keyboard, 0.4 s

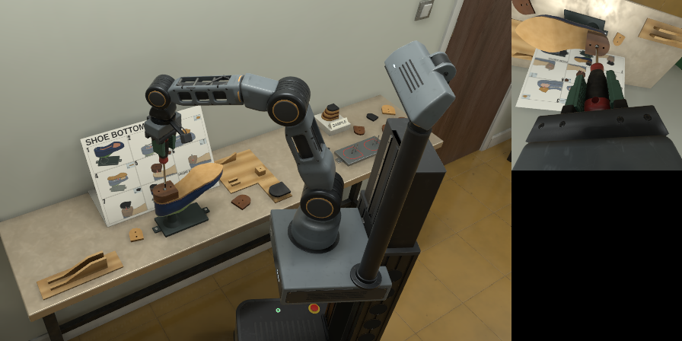R -193 948 1138, -2 100 1, -56 0 -83, 32. Base. Camera 1293, 5 67 74, 100 -7 0

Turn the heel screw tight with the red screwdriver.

> a1 f6 w1 x32
